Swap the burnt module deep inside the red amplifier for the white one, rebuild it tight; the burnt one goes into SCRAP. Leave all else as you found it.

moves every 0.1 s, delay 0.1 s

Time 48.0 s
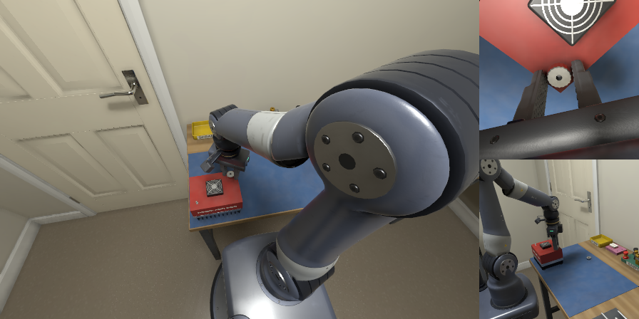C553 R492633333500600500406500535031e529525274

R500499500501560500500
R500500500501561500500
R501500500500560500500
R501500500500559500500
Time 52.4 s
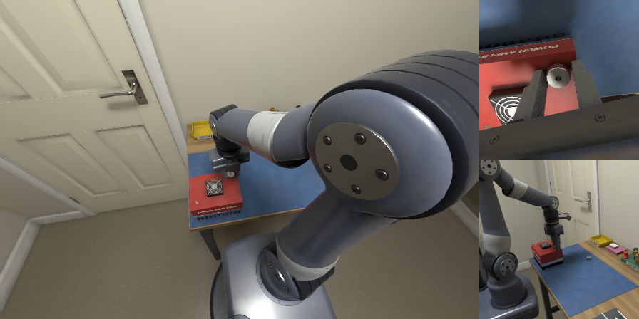C553 R492633333500600500596500529031e529525274

R500499500500559500500
R501500500500560500500
R501500500500560500500
R501500500500560500500
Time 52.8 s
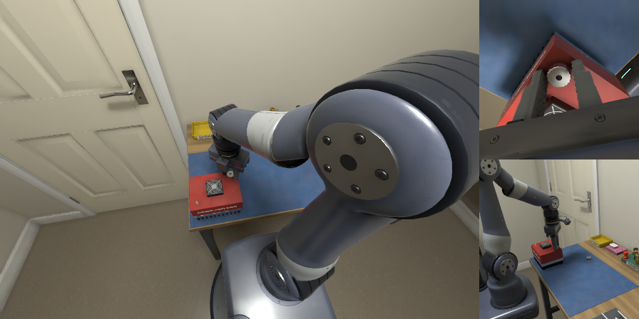C553 R492633333500600500583500445031e529525274

R500500500501560500500
R500500500501560500500
R500499500500561501500
R501499500500560501500
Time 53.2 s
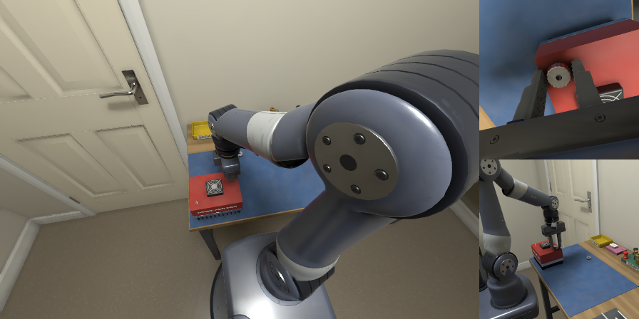C553 R492633333500600500509500400031e529525274

R501500500500560500500
R501500499500560500500
R500500500500561500500
R500500500500560500500
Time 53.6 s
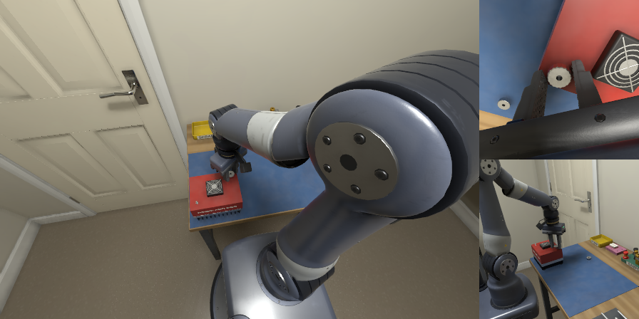C553 R492633333500600500436500423031e529525274

R500500500501559500500
R501499500501560500500
R501499500500560501500
R501500500500561501500
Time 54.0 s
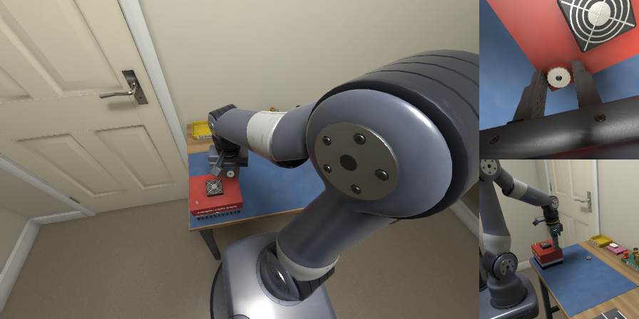C553 R492633333500600500401500513031e529525274

R501500500500560500500
R500500499500560500500
R500500500501560500500
R501499500501560500500
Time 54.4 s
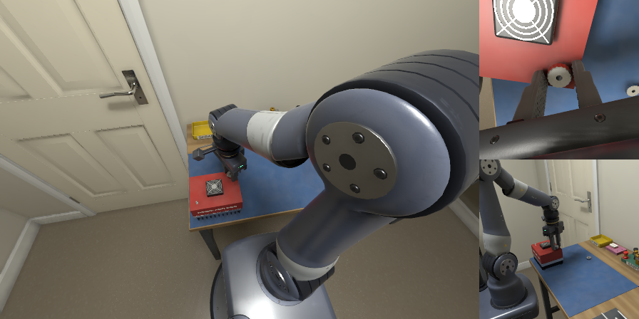C553 R492633333500600500449500586031e529525274

R501499500500560500500
R501500500500560500500
R500500500501560500500
R500500500501555500488
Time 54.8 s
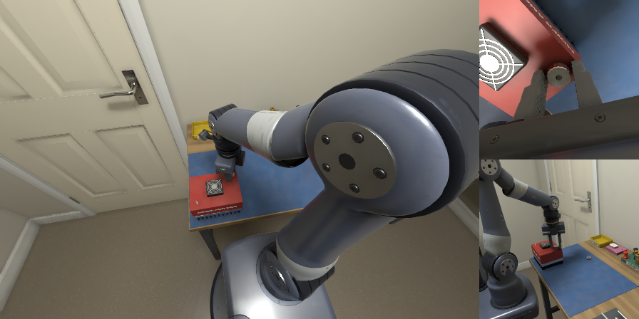C553 R492633333500600500536500593031e529525274

R501500500500535501500
R501500500500513501500
hold
hold
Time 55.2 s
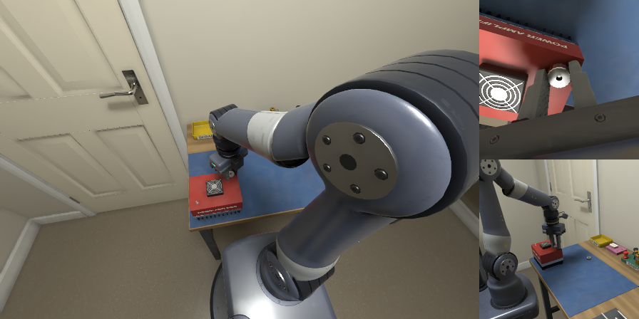C553 R492633333500600500571500570025e529525274

R501499499500500500494
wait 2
R501499500500475499500
R500499500500450499500
R500499500500440500500
R500499500500439500500
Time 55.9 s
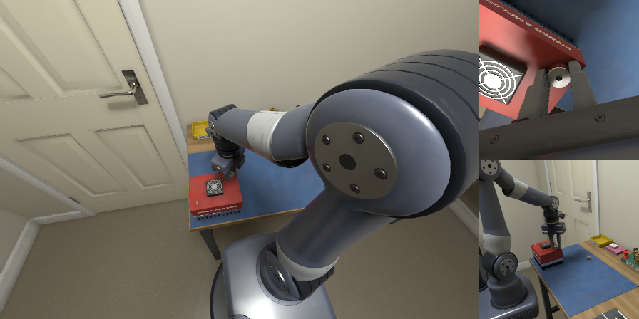C553 R492633333500600500542500591025e529525274

R500499500500440500500
R500499500499441500500
R500499500499440500500
R500499500500439500500
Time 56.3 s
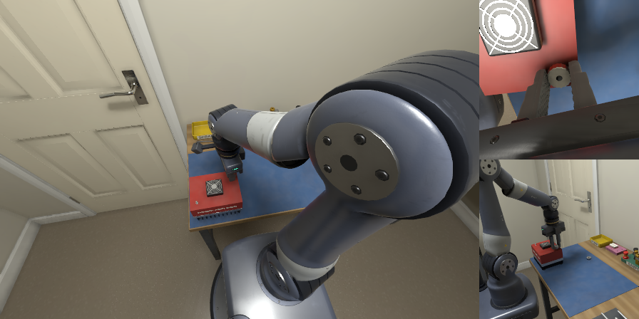C553 R492633333500600500455500590025e529525274

R500499499500439500500
R500499499500440500500
R501499499499440500500
R501499499499440499500
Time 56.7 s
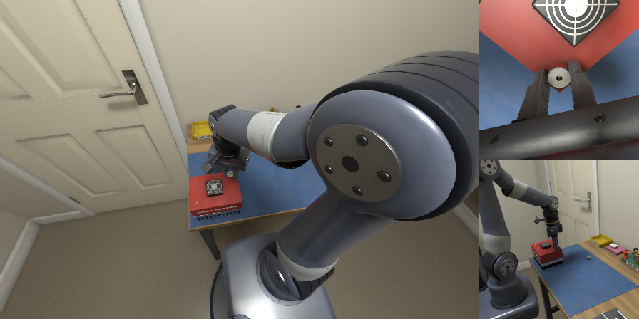C553 R492633333500600500402500520025e530525274

R501499499500440499500
R501499499500439500500
R501499499499440500500
R501499499499440499500
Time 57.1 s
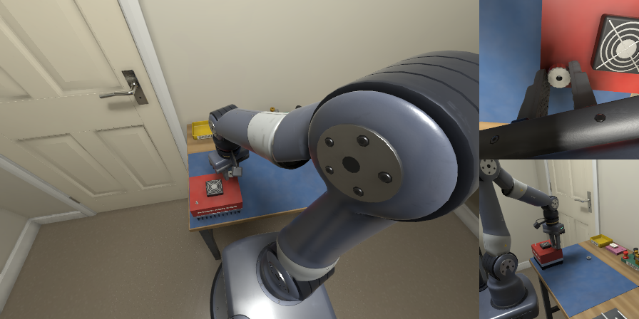C553 R492633333500600500423500436025e530525273

R501499499500440499500
R501500500500440500500
R501500500499440500500
R501500500500440500500
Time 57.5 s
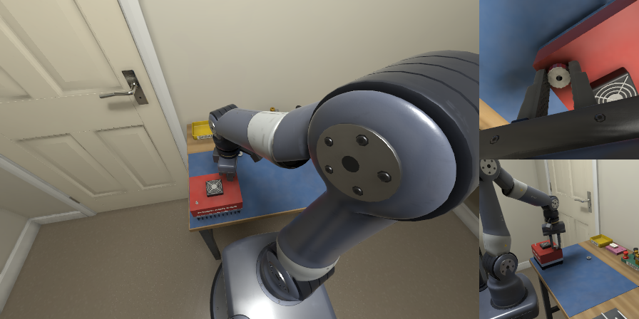C553 R492633333500600500502500400025e530525274

R501499500500440500500
R501499500500440499500
R501499500500440499500
R501499500499440499500
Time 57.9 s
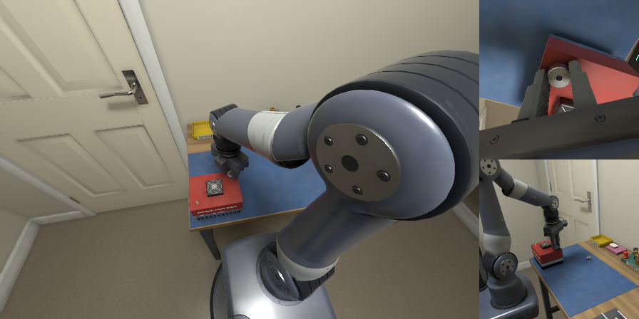C553 R492633333500600500580500440025e530525274

R501499500499440500500
R501500500500444500510
R501500500500465500506
R500499500500487500500
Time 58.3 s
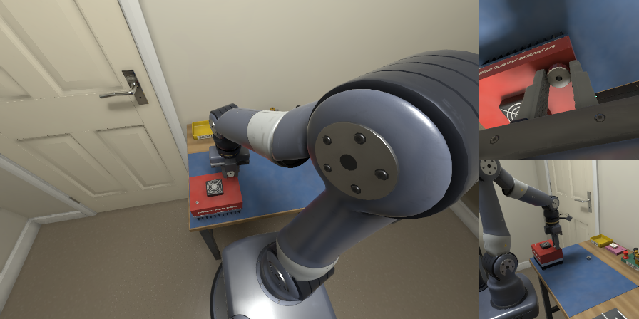C553 R493633333500600500598500522031e530525274

hold
hold
R501500500
hold
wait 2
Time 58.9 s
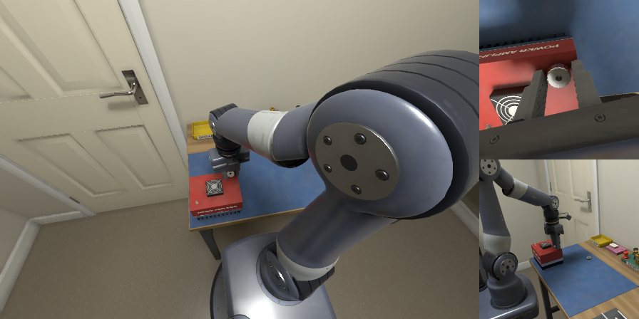C553 R492633333500600500594500533031e529525274

R500500500500525500500
R500500500500550500500
R501500499500558500500
R501499499500559500500
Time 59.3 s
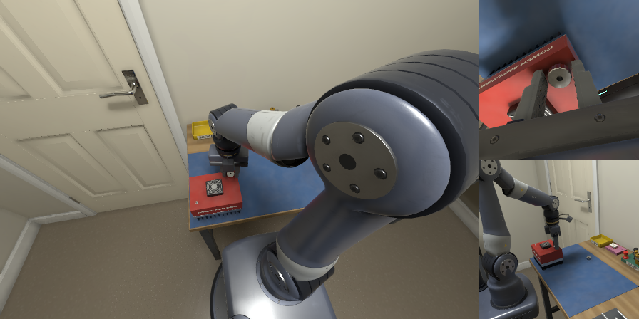C553 R492633333500600500600500497031e529525274

R501499499501561500500
R500500500501561500500
R500500500500559500500
R501500500500560500500
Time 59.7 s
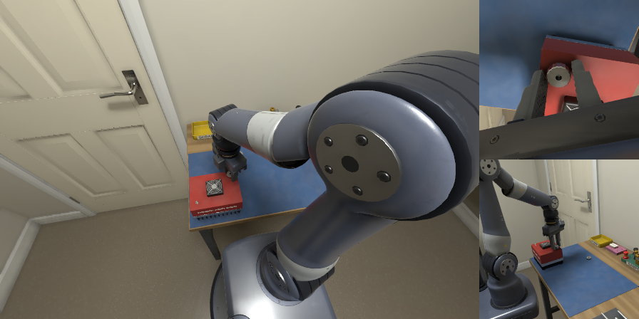C553 R492633333500600500551500414031e530525274

R501500500500560500500
R501499500501560501500
R500499500501560501500
R501500500500560500500
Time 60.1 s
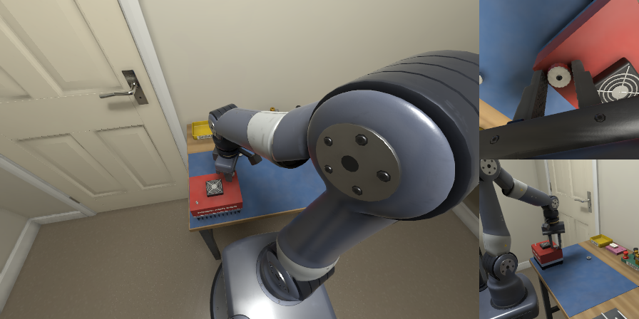C553 R492633333500600500465500406031e530525274

R501500500500560500500
R500500500500560500500
R500500500500560501500
R501500500500560501500
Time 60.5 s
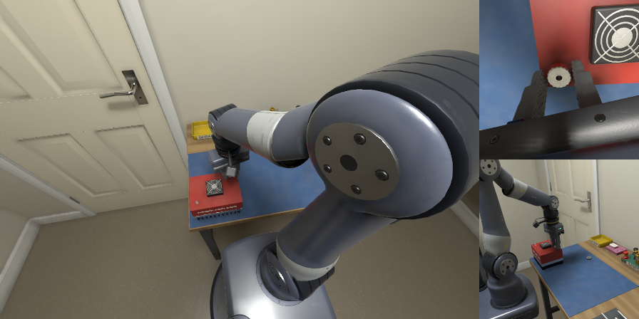C553 R492633333500600500405500469031e529525274

R501499499500560500500
R500499499500560500500
R500500500501559500500
R501500500501560500500
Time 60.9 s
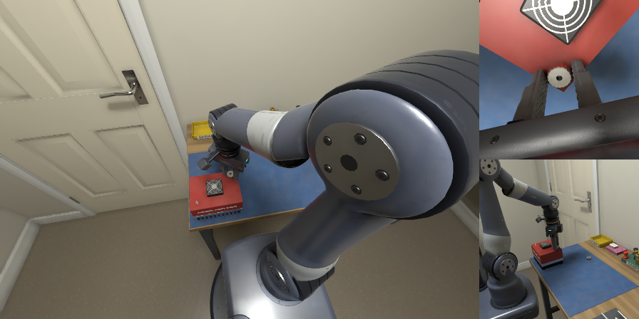C553 R492633333500600500417500556031e529525274

R501500500500560500500
R501500500500560500500
R500500500501559500500
R500499500501560500500
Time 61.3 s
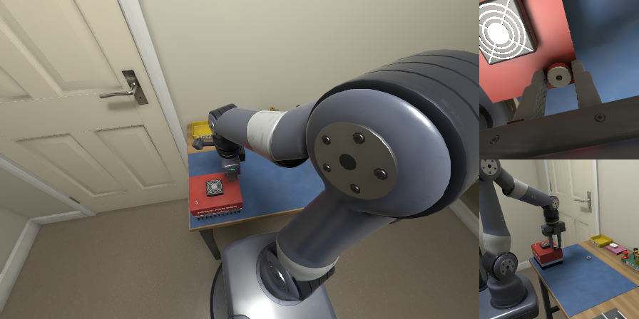C553 R492633333500600500492500600031e529525274

R501499500501560501500
R501500500500556501488
R501500500500535500500
hold
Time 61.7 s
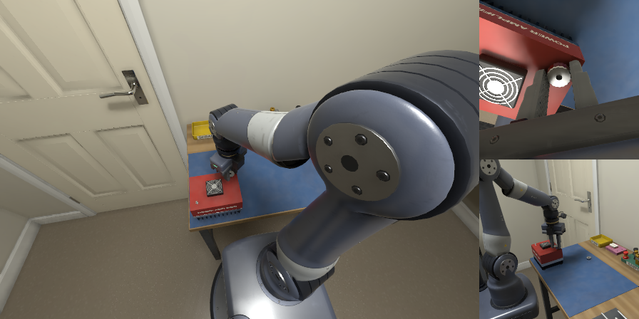C553 R492633333500600500563500578026e530525274

R500500500500502500500
hold
hold
R501499500500475500500
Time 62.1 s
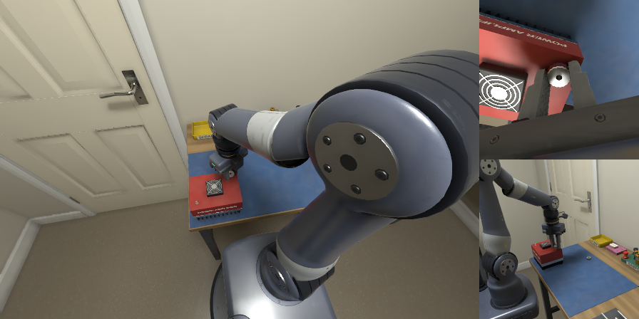C553 R492633333500600500571500570024e529525274

R501499500500450500500
R501499500500441500500
R500499500500440500500
R500499500500440500500
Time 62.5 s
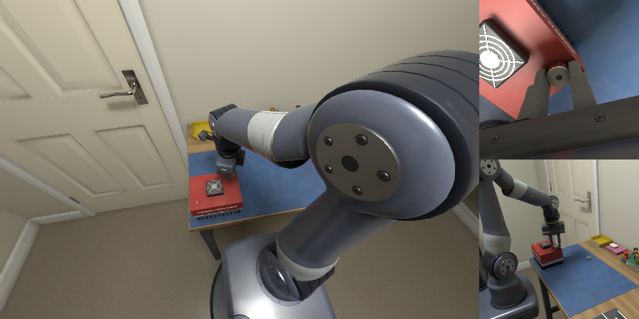C553 R492633333500600500509500600024e530525274

R500499500499440500500
R500499500499440500500
R500499500500440500500
R500499500500440500500
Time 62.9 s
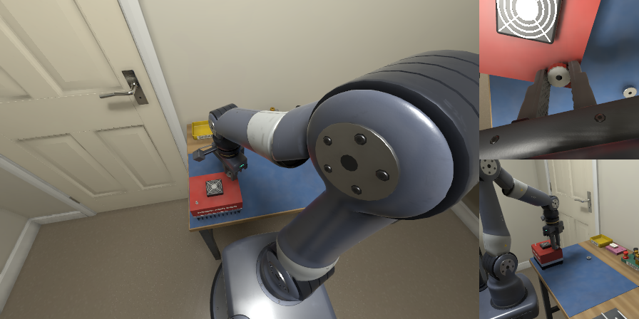C553 R492633333500600500436500577024e529525274

R500499500500440500500
R500499500499440500500
R500499499499440499500
R500499499500440500500
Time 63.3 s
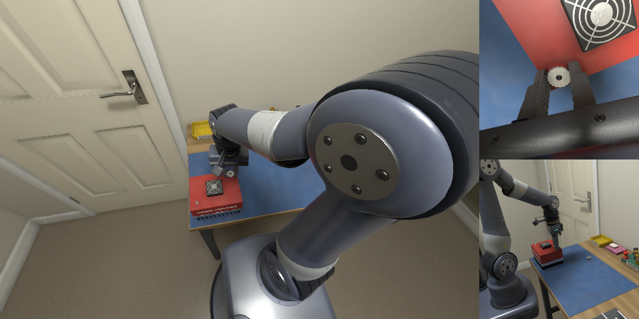C553 R492633333500600500400500498024e529525274

R500499499500440500500
R501499499500440500500
R501499499500440500500
R501499499500440499500
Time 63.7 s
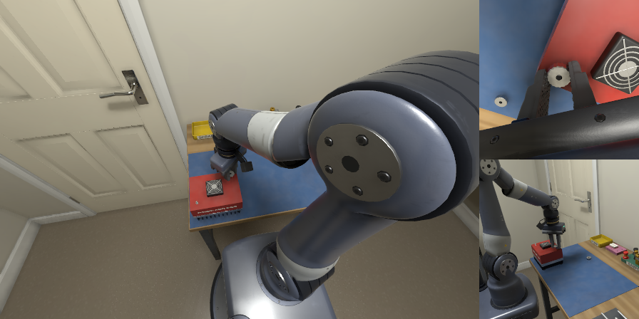C553 R492633333499600500448500414024e530525274

R501500499500439499500
R501500499500440499500
R501499499499440500500
R501499500499440500500
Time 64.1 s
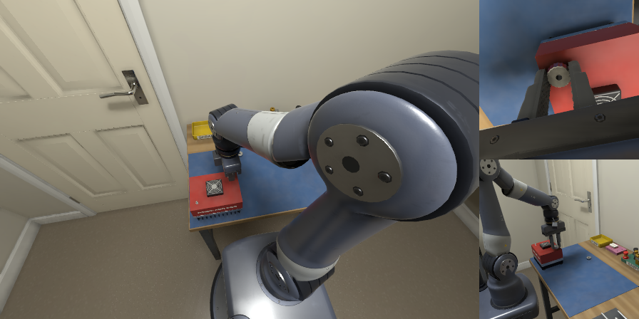C553 R492633333500600500535500406024e530525274

R501499500500440500500
R501499500500440499500
R501499500500440499500
R501500500500440500500
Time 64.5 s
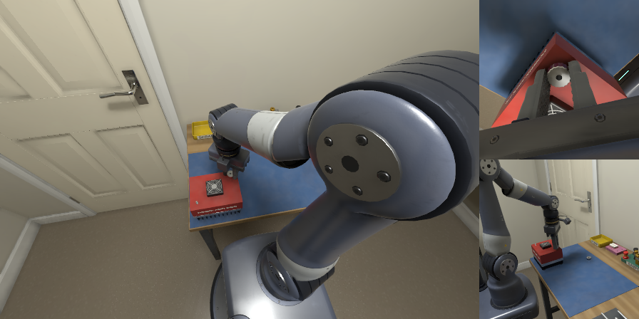C553 R492633333500600500595500469024e530525274

R501500500500445500510
R501500500500464500507
hold
R501499500500498500500
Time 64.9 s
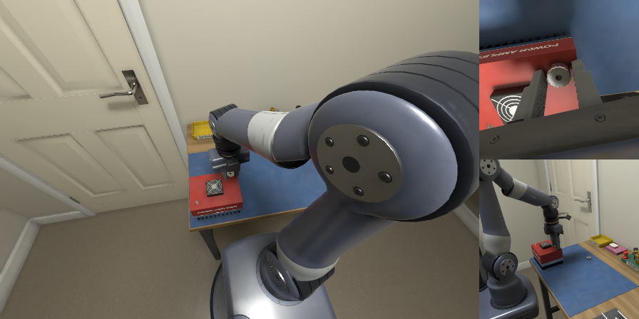C553 R492633333500600500595500532031e530525274

hold
hold
R500500500
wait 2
R501500500500523500500
R501500500500547500500
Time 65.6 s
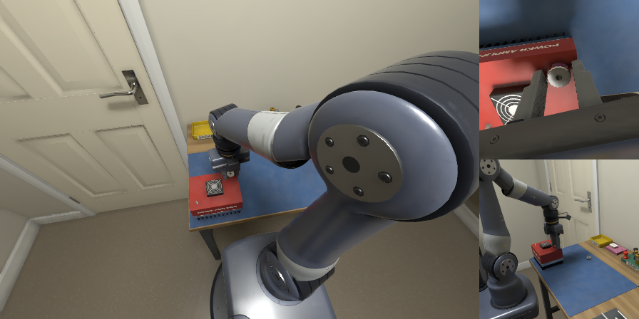C553 R492633333500600500594500533031e530525274

R501500500500555500500
R500499500500556500500
R500499500500557500500
R500500500500556500500
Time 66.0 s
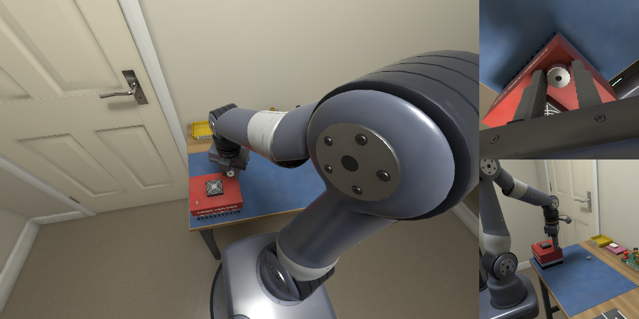C553 R492633333500600500591500459031e530525274

R501500500501555500500
R501500500501556500500
R501500499500556501500
R500500499500556501500
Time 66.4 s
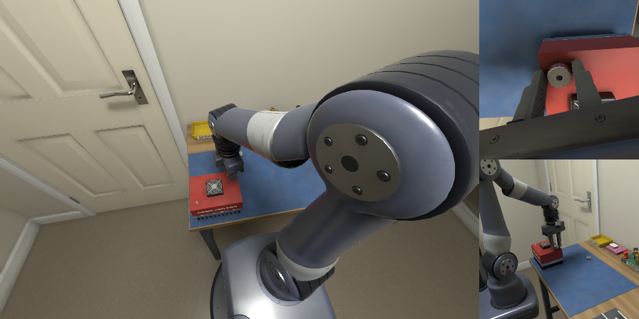C553 R492633333500600500531500405031e530525274

R500499500500556500500
R500499500500555500500
R501500500500556500500
R501500500500556500500
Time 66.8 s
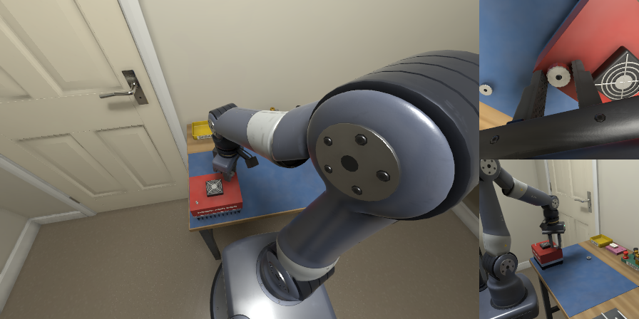C553 R492633333500600500459500409031e530525274

R501500500501556500500
R501500500501556500500
R501499500500556501500
R500499500500552501488
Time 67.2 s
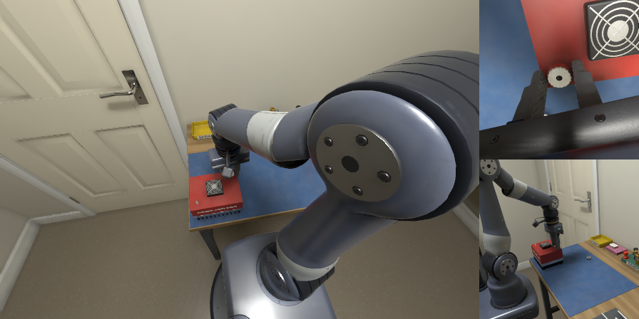C553 R492633333500600500402500479031e530525274

R500500500500533500500
R500500500500512500500
hold
hold
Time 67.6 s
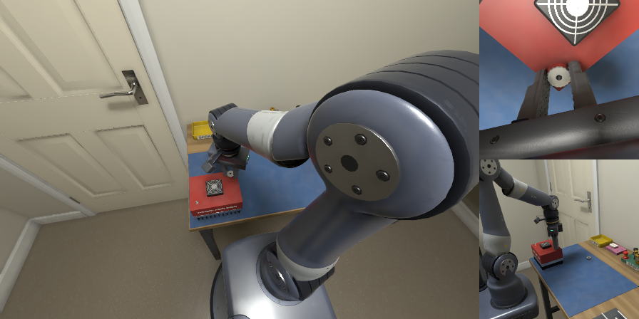C553 R492633333500600500404500529024e529525274

R501500500500500500494
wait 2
R501500500500476500500
R500500500500453500500
R500500500500445500500
R500500500500445500500
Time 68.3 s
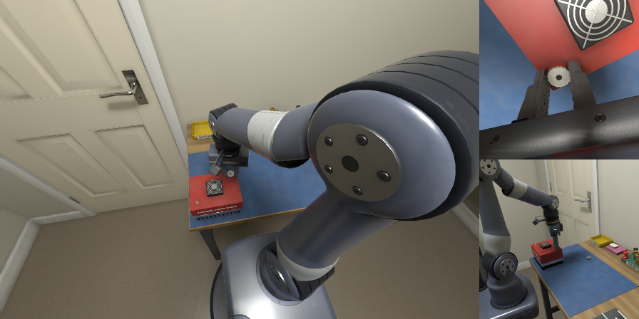C553 R492633333500600500400500495024e530525274

R500500500500444500500
R500499500500444500500
R500499500499443500500
R500499500499444499500
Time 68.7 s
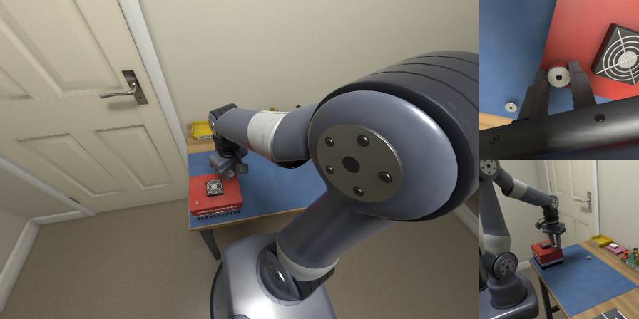C553 R492633333500600500437500423024e530525274

R500499500500444500500
R500499500500444500500
R500499500500444500500
R500499500500444500500
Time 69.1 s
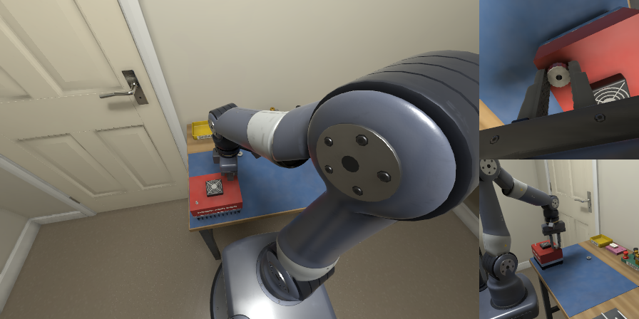C553 R492632333500600500505500400024e529525274

R500499499500444500500
R501499499500444500500
R501499499499445500500
R501499499499444499500
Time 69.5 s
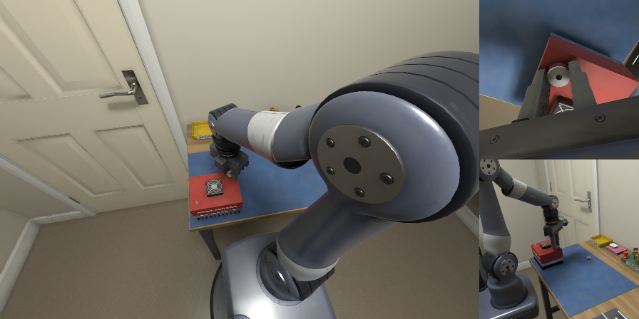C553 R492632333500600500583500445024e530525273

R501499500500444500500
R501499500500448500500
R501499500500468500500
hold
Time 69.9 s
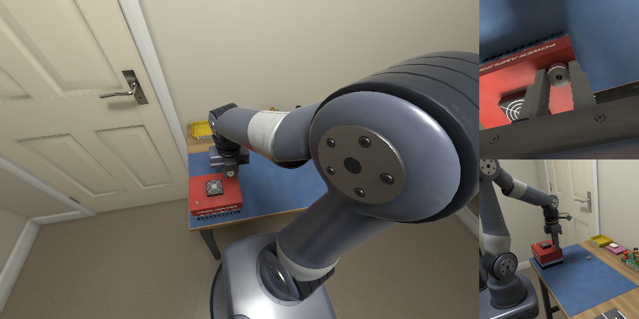C553 R492632333500600500597500523024e530525273

R501500500500498500500
hold
hold
R501490500500505500500
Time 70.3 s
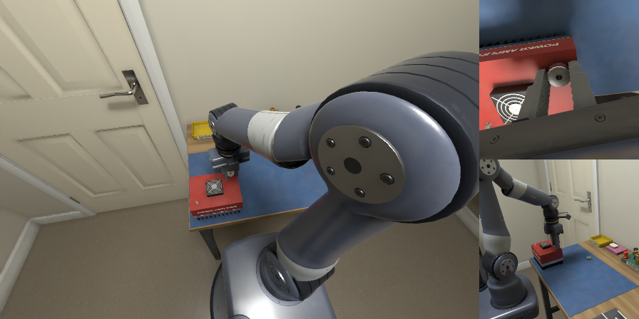C553 R492632333500600500594500533024e530525273

R501482500500513500500
R503484504500529500500
R506491510500545500500
R510498516500554500500
